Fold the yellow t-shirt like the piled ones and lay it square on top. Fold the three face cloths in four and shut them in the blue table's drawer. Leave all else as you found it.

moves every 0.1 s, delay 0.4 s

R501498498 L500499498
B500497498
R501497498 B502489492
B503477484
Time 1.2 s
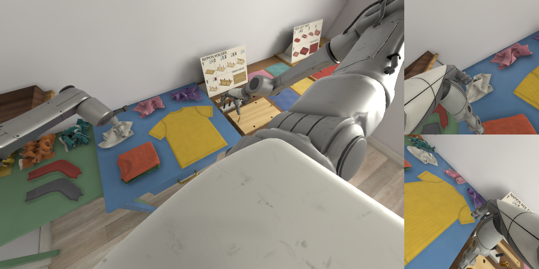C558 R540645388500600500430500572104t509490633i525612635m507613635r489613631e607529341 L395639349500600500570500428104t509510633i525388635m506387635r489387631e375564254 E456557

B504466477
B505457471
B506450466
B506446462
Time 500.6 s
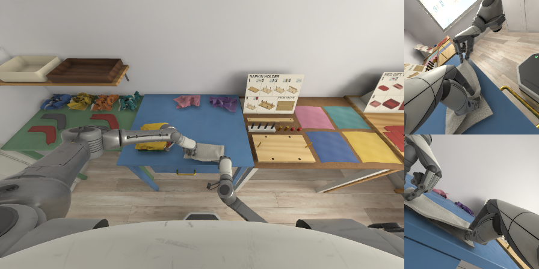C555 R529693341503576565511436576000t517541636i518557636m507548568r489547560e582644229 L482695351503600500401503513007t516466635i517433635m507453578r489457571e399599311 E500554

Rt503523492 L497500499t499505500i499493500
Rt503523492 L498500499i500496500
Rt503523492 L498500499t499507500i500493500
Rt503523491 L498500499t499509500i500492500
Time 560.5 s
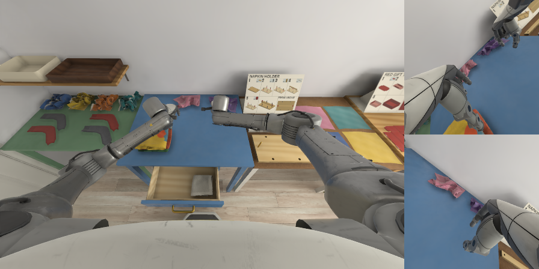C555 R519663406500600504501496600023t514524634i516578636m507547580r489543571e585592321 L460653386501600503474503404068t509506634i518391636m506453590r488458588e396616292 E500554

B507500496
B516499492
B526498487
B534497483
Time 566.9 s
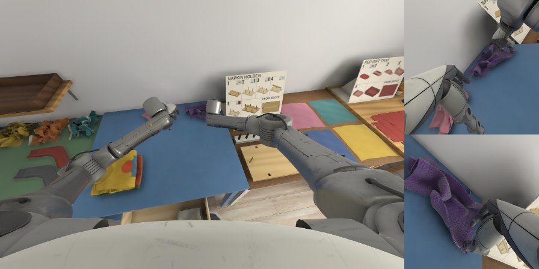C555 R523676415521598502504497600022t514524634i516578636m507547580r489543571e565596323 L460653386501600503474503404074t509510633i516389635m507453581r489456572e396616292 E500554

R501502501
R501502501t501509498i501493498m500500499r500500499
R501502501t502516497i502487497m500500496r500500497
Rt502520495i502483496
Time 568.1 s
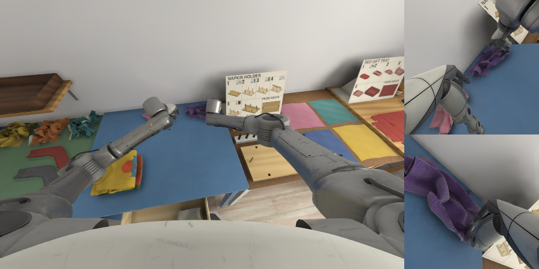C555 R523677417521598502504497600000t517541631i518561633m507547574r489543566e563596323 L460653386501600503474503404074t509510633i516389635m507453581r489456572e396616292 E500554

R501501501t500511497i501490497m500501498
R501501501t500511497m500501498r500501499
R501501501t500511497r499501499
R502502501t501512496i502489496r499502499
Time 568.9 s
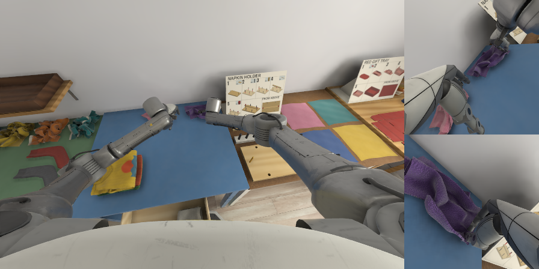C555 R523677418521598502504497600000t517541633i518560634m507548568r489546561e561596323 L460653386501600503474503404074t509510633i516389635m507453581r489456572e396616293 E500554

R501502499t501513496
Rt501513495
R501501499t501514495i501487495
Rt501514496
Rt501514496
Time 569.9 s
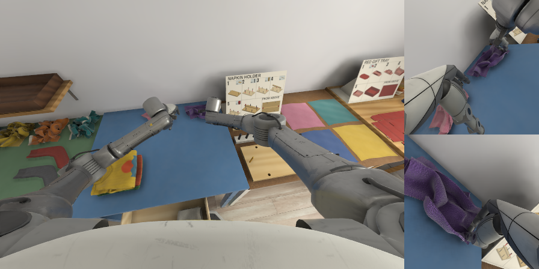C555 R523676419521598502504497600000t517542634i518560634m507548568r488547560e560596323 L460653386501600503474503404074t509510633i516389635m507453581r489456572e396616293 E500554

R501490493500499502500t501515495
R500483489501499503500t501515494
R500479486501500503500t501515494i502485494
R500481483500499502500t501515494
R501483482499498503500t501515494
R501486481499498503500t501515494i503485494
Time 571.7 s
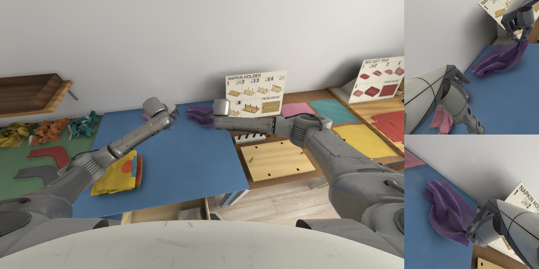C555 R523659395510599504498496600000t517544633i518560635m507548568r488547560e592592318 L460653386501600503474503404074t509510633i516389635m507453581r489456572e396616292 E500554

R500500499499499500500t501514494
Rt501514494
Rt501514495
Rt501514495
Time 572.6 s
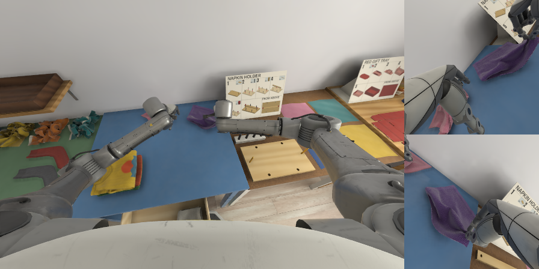C555 R523656389509600504496497600000t517544633i518560635m507548568r488547560e597591317 L460653386501600503474503404074t509510633i516389635m507453581r489456572e396616292 E500554

R494483497t501514494 L491497493500499497500t500499500i500497499
R495483498500499501500t501514494 L492497493500499497500t501498500i500501500
R495484499500499502500t501514495 L493498493500498497500t501497500i500504500
R495484499500499502500t501514495 L493498493500498497500m500500501r500500501
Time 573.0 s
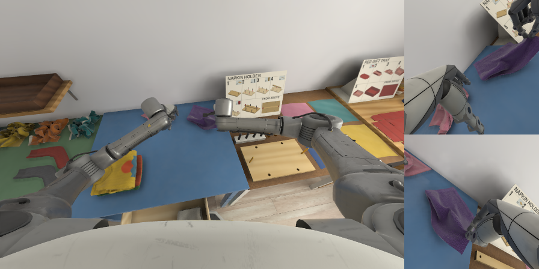C555 R522653389507600504496496600000t517544633i518560635m507548568r488547560e597590317 L458652384503600503475504403068t509507634i516394636m507453581r489456572e394616290 E500554

R494483498500499502500t501514495e499490505 L492497492500498497500t501496500i500504500
R493484497500499502500t501514495 L492498492499498497500t501497500i500503500
R493484497499499502500t501514495 L493498493500498497500t501497500i500503500
R493484498t501514495 L494497493500499497500t501496500i500503500
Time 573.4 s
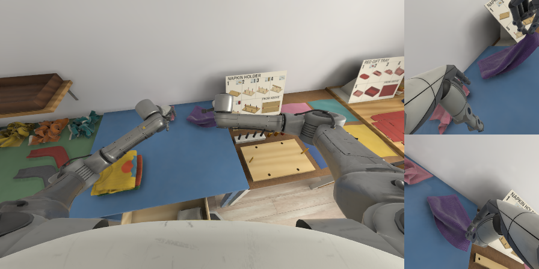C555 R520646388505600504494496600000t518544633i518560635m507548568r488547560e598588318 L455652382508600503477505403064t510503634i516394636m507453580r489456571e391617286 E500554

R494484498500499502500t501514494 L493497492500499497500i500503500
R493485498500499502500t501514494 L493497492500498497500t501496500i500503500
R493484497500498501500t501514494 L493498491500498496500t501496500i500503500
R490481496500498501500t501514495 L493497490500498495500i500503500
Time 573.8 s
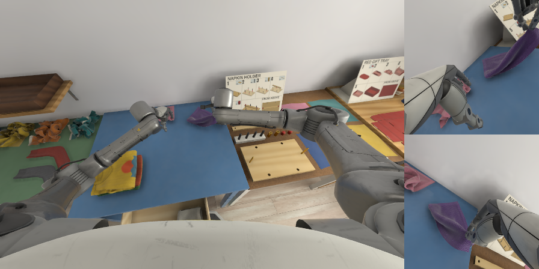C555 R517640388502600504493497600000t518544633i518560635m507548568r488547560e598584320 L452651379512599503481505402056t511499634i517400636m507453581r489456572e388618283 E500554

R488478495500498501500t501514495 L491497489500497495500t501496500i500505500
R485477493500498500500t501514495 L490496487500496494500t501496500i500503500
R485477491500497500500t501514495i502485494e491487509 L490497486499496494500i500505500
R485477491500497500500t501514494e491486509 L491496487500496494500t501497500
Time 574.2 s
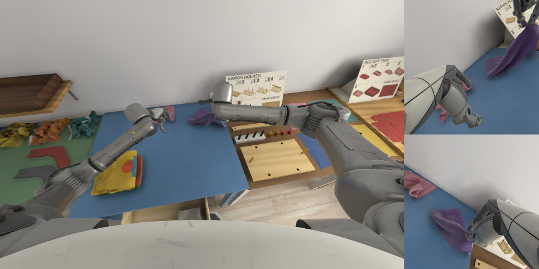C555 R513633387500600503491497600000t518544633i518560635m507548568r488547560e597582321 L449650376517598503483506402050t511494634i517403636m507453581r489456572e385618278 E500554

R486478490500498500500t501514494e491487508 L491496487500496494500t501497500i500506500
R486479490500498500500t501512495e490490507 L492497487500496494500
R487481490500497500500t499495502i498505502m499499506r501497505 L492498487500496494500t501495500i500504500
R492487493t500499502i499501502m499499513r501496511 L495498491500498496500t501492500i499505499
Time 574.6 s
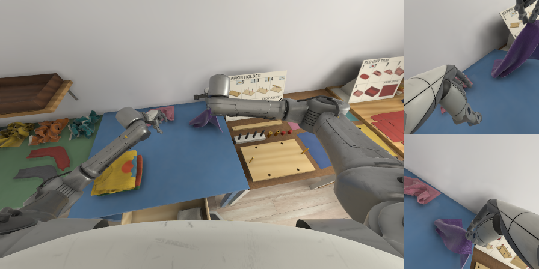C555 R507624385499600504488496599000t518544633i518559635m507548568r488547560e594577324 L445649371525597504489507401043t512490634i517408636m507453581r489456572e382619271 E500554

Ri499500501 Lt500498500i499505500
Rt500503500i500496500 Lt500499500i500504500
Rt500505498i501494498m500500501 Lt500499500
Rt501512496i502487496m500500497r500501498 L501499499
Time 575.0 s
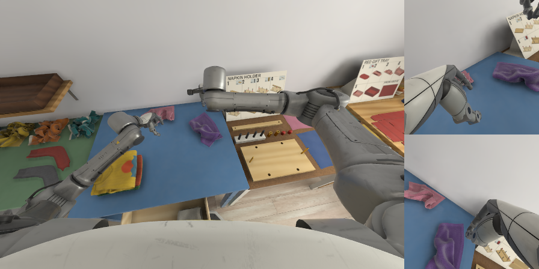C555 R501616381499600504484496599000t518545633i518558634m507548569r489546561e591573327 L442648366533594506495508400037t513486634i517414636m507453581r489456572e379620263 E500554

Rt501512496r500500497 Lt501497500
Rt501505499i501496499m500500496r500500497 Lt500495499i500507499m500500499r500500499
Rm500500497r500500497 Lt500499500i500501500
R501499499t501504499m500500497r500500497
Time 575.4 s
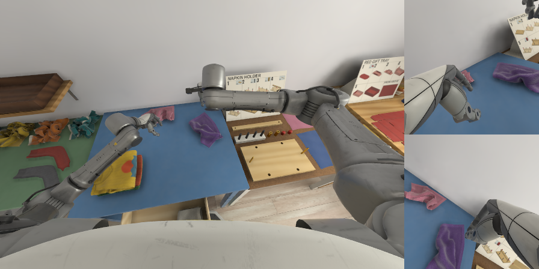C555 R500614381499600503484496599000t518545635i518558636m506547580r489543571e591572327 L441648366535594506496508400031t513483634i516418636m507453581r489456572e378620262 E500554

Rm500500497r500501498 Lm500500501
Rt501504498r500501498
Rm500500499r500501499 Lt500499500
Lr500500501
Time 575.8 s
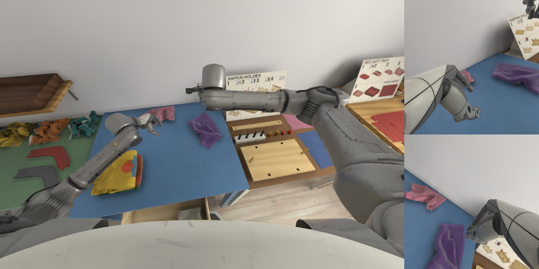C555 R500614381499600504484496599000t518545635i518557636m506547576r489543568e591572327 L441648366535594506496508400025t514478634i517422635m507453580r489456571e378620262 E500554

hold
R502499498t501504499 L503499498t500498500i499502500
R510501498500497500500t500501499i500498499m500500502r500500502 L513499495501502502500t500499500i500501500
R519502497500494500500t500498500i500501500m500500505r500499505 L524500491501505503500t500493499i500508499m500500498r500500499
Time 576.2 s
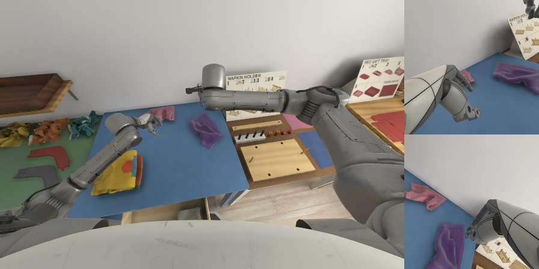C555 R500614381499600503484496599000t518545634i518557636m507547573r489545565e591572327 L441648365535594506496508400027t514479634i517419636m507453581r489456571e378620262 E500554

R524503496499493500500t499493500i499507500m500500506r500499506 L531500489501507504500t500499500i500502500m500500499
R524504496499493500500t499496500i499504500m500500505 L532501490501507504500
R521504497499493500500t499495500i499506500 L531502491501506504500i500497500m500500501
R520504498499493500500i500502500 L531504492501506504500t500502500i500498500r500500501
R519505498499493500500t499495500i499505500 L531504493502507504500
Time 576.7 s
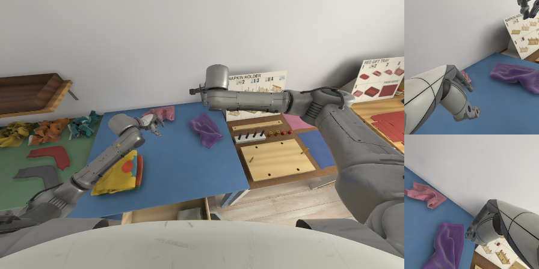C555 R504615380499600504480496598000t517543634i518557636m507547575r489544567e596572326 L446648364533594506492509401024t514477634i516421636m507453580r489456572e381621262 E500554

R519505498499493500500t500498500i500503500 L531504493502507504500t500502500i500498500
R518505498499493499500t499496500i499506500 L531505494501506504500
R518505498499494499500t500499500i500503500e515494492 L531505495501506504500
R517505498500494500500t499496500i499505500e514494492 L531506497501506504500
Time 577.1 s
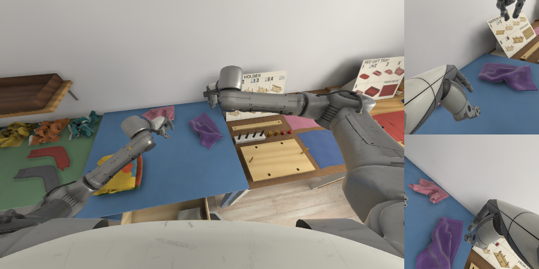C555 R513617379499600502470498595001t516538634i517563636m507547580r489544571e605572321 L459649360528596504482509402024t514477634i516422635m507453580r489456571e386624266 E500554

R515506498500494500500t500498500i500502500 L531506498501507504500
R514506499500494500500t499496500i499504500 L531506499500507504500
R513505499500495500500t500498500 L530507499500506504500
R513506499500495500500t499496500i499504500 L530508500501506503500
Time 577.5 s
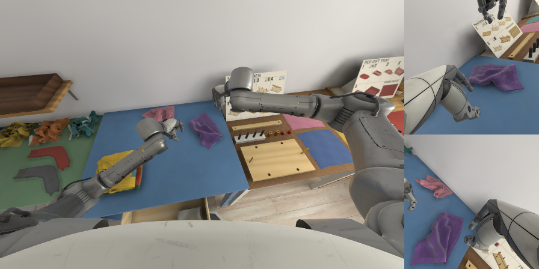C555 R520619379500600501460499592007t516534634i517568635m507547580r489544571e612570317 L471652358522598504473510404026t514479634i517420635m507453580r489456572e393627271 E500554

R512506499500495500500t500498500i500502500 L530508500501506503500
R511506499500496500500t500497500i500504500 L529509500501505503500
R511506499500496500500i500502500 L529509500501505503500
R511506499500495500500t500497500i500504500 L529510500500506503500e520498516
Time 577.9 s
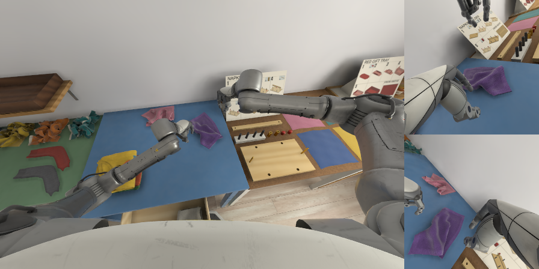C555 R526622379500600501453499588012t515531634i516571635m507547580r489544571e617569313 L484655358516599503463508407027t514479634i517420635m507453580r489456572e401629277 E500554

R510506499500494500500i500502500 L529510501501506504500
R510507499500494500500t499496500i499504500 L528511501501507504500
R510509499500494500500t500498500i500502500 L527513501501508504500
R509510499500493500500t499496500i499504500 L522515501501508504500
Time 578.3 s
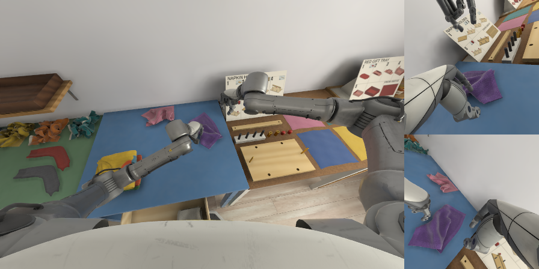C555 R531625379500600501447500585017t515528634i516575635m507547580r489544571e621568310 L497659358511599503455507411027t514479634i517420635m507453580r489456572e410630282 E500554

R508511500500493500500t500498500i500502500 L516518501501507503500
R507512500500492500500t500497500i500503500 L511523501500505502500
R506512500500492500500 L507524503500504500500
R503508500500495500500 L503516502
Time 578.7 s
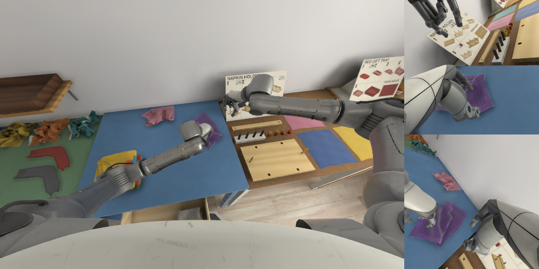C555 R536629379500600501439500580022t514525634i516578636m507547580r489544571e624568307 L509665359505600502446505416027t514479634i517420635m507453580r489456572e419629288 E500554

Rt500499500
hold
R499498499500500500500
Ri500499500
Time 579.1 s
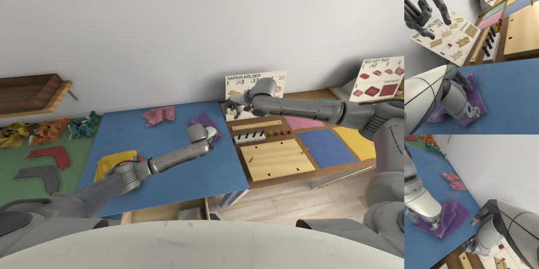C555 R539634379500600500431500572026t514522634i516581636m507547580r489544571e625567306 L514674360502600502439503421027t514479634i517420635m507453580r489456572e424629290 E500554

R500499499
hold
hold
R498499498
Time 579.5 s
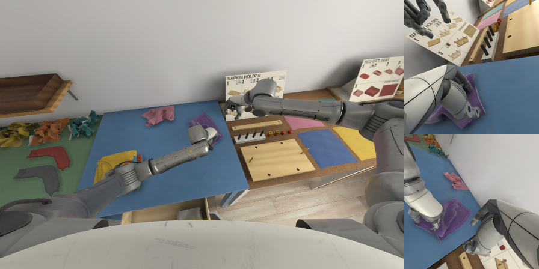C555 R540635379500600500429500571027t514521634i516582636m507547580r489544571e625567306 L515676360502600503438504421027t514479634i517420635m507453580r489456572e424630290 E500554

R497499498 L498499499
hold
hold
hold
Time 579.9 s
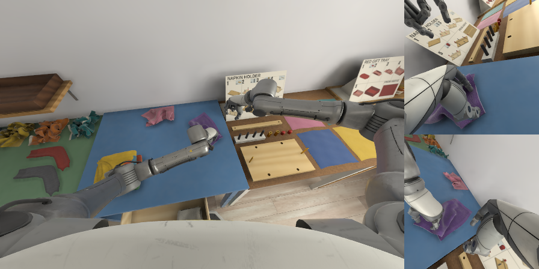C555 R540635379500600500429500571027t514521634i516581636m507547580r489544571e625567306 L515676360503600503438504421027t514479634i517420635m507453580r489456572e424630290 E500554

L500500499
L500501499
L499502499
L499502499
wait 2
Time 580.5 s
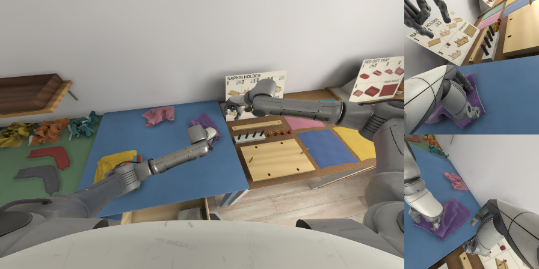C555 R539635379500600500429500571027t514521634i516581636m507547580r489544571e625567306 L514676360503600503438504421027t514479634i517420635m507453580r489456572e424630290 E500554

L499502499
Li499500500
Lt500497500i500502500
L499502500t501491499i501508499m500500498r500500498
L500501500t501485497i502515497m500500496r500500497
L500501500t502482496i502517496r500500497
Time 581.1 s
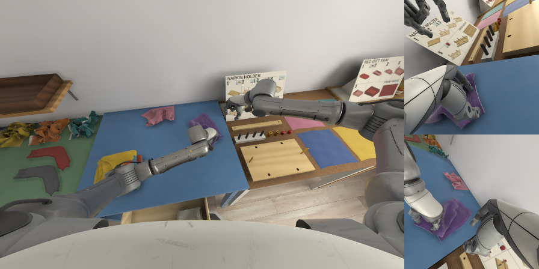C555 R539635379500600500429500571027t514521634i516581636m507547580r489544571e625567307 L514676360502600503438504421027t514479634i516420635m507453580r489456572e424630290 E500554

L500501500t501486497i501513497m500500497r500500497
L500501500t500491499m500500497r500500497
L500500500t499495500i500504500m500500497r500500497
L500500500t499498501i500501501m500500497r500500497
L500501500t499500501m500500497r500499497
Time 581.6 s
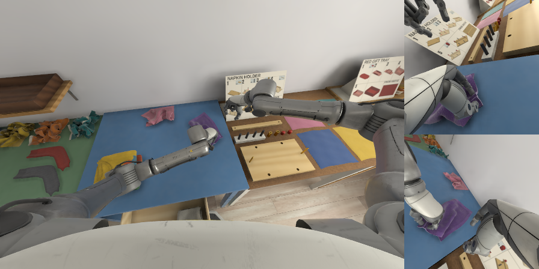C555 R539635379500600500429500571027t514521634i516581636m507547580r489544571e625567306 L515677361502600502438503421004t516464631i518435632m507453576r489456569e424630290 E500554

L500502501t499501501i499499501m500500497r500499497
Lt499502501i499498501m500499497
Lt499502501i499497501m500499499r500499499
Lt499503501i499497501m500499501r500499500
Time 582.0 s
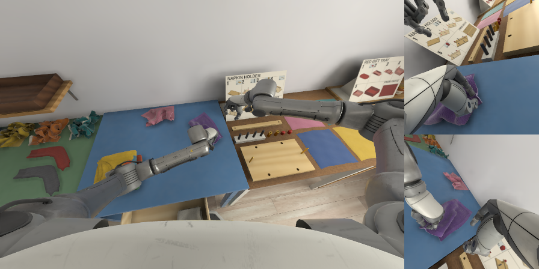C555 R539635379500600500429500571027t514521634i516581636m507547580r489544571e625567306 L515677361503600503438504421000t517460632i518438633m507453573r489456565e425630290 E500554

L499503500t499504501i499495501m500502504r500500504
Lt499505502i499495502m500501508r500501506
L499503500t499505502i499495502m500500505r500501506
Lt499504501m500499507r500501505
L499503500t500496499i501504499m500500503r500501502
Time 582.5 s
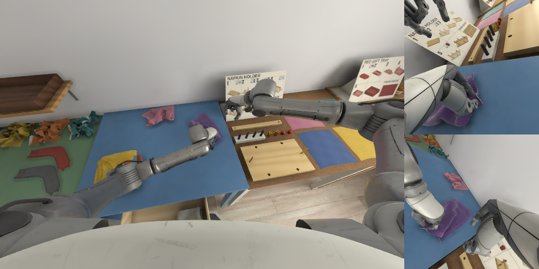C555 R539635379500600500429500571027t514521634i516581636m507547580r489544571e625567307 L515677362503600503438504421002t517462633i517437634m507452570r489455563e425630291 E500554

Lt501489497i502511496m500500499r500500498
L499502500t501484495i502516494
L499502500t501487496i502512496m500500496r500500497
L499502500t501489497m500500497r500500497
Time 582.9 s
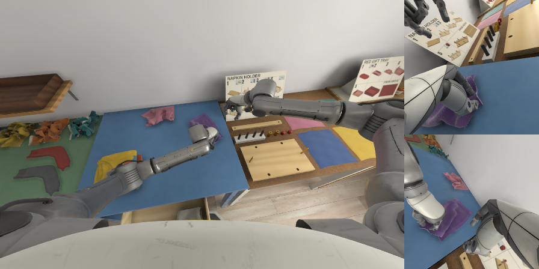C555 R539635379500600500429500571027t514521634i516581636m507547580r489544571e625567307 L516676362503600503438504421005t516464634i517433635m507453577r489456569e426629291 E500554

L499502500t501489497m500500497
Lt501488496m500500497r500499497
L500502500t501488496i502511496m500500497r500499497
Lt501488496m500500497
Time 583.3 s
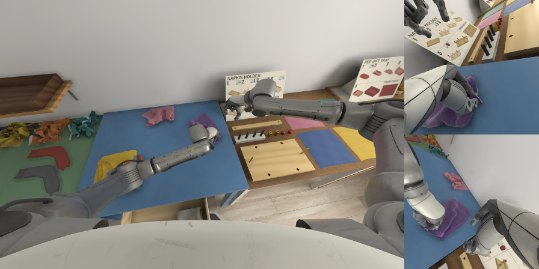C555 R539635379500600500429500571027t514521634i516581636m507547580r489544571e625567306 L516677362503600503438504421000t517459632i518439633m507453576r489456567e426629291 E500554

L499502500t501488496m500500497r500499497
Lt501488496m500500497
Lt501488496m500499498r500499498
Lt501488496m500499498r500499499
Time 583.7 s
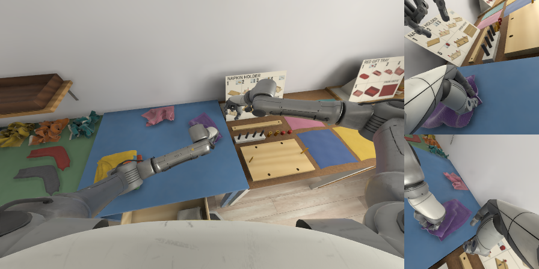C555 R539635379500600500429500571027t514521634i516581636m507547580r489544571e625567307 L516677363503600503438504421000t517459633i518439634m507453572r489455564e426629292 E500554

L499503499t501488496
Lt501488496
Lt501488496
Lt501488496
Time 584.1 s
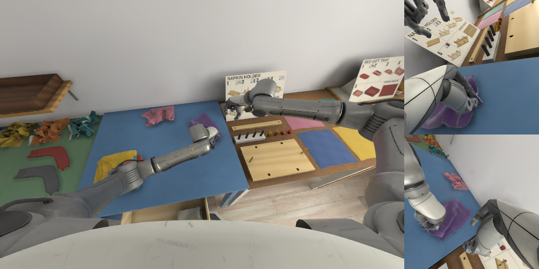C555 R539635379500600500429500571027t514521634i516581636m507547580r489544571e625567307 L516677363503600503438504421000t517459633i518439634m507452568r489454560e426629292 E500554

Lt501488496
Lt501488496
Lt501488496
L498499499t501488496
L496491497500501500500t501488496
L493485495t501488496i501512496
L490483493500502500500t501488496
L487486491500504501500t501488496
L485489490500505500500t501487496i502512496
L484492490500505500500t501487495
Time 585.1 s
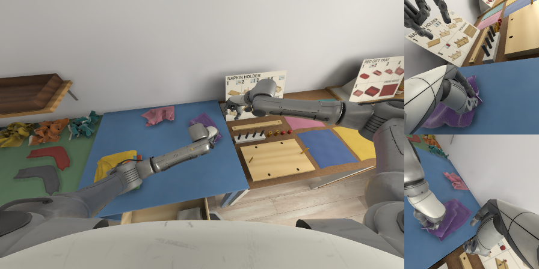C555 R539635379500600500429500571027t514521634i516581636m507547580r489544571e625567306 L515674362503600503438504422000t517458633i518438634m507452568r489453560e425629291 E500554

L483494490500505500500t501487495i502513495
L483495490500505500500t501486495
L483495490500504500500t501486495
L483495490500504500500t501486495
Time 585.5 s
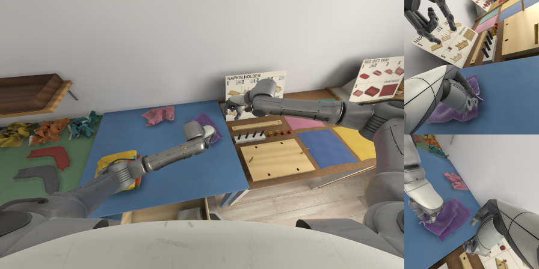C555 R539635379500600500429500571027t514521634i516581636m507547580r489544571e625567306 L510669359502600503434504425000t517459633i518438634m507452568r489453560e419627291 E500554

L482496489499504500500t501486495
L482496490499504500500t501486495
L483497490500504500500t501486495
L482498491500504500500t501486495
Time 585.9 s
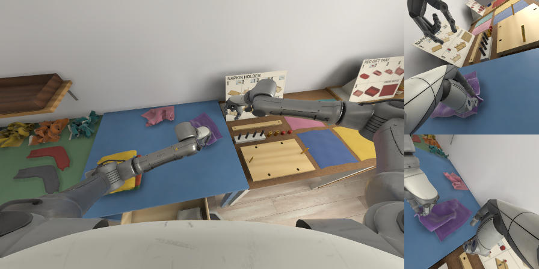C555 R539635379500600500429500571027t514521634i516581636m507547580r489544571e625567306 L503667355502600503429504430000t517459633i517439634m507452568r489453560e410626289 E500554

L482499491500505500500t501487495
L482498491500505500500t501487495
L482499491499505500500t501487495
L481500491499505500500t501487495
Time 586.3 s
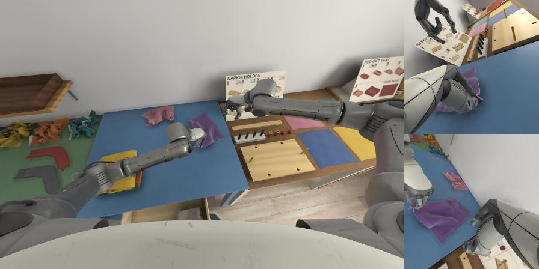C555 R539635379500600500429500571027t514521634i516581636m507547580r489544571e625567306 L496666351502600503425504434000t517458633i517438634m507452568r489453560e402624287 E500554

L481500492500505500500t501487495
L481500492500505500500t501487495
L482501492500505500500t501487495
L482502492500505500500t501487495
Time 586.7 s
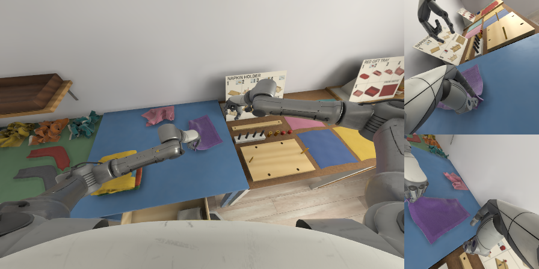C555 R539635379500600500429500571027t514521634i516581636m507547580r489544571e625567306 L488666347503600502420503440000t517458633i517439634m507452568r489453560e393620285 E500554

L481502493500506500500t501487495
L485501495499505500500t501487495
L493500497t501487495
Lt501487495
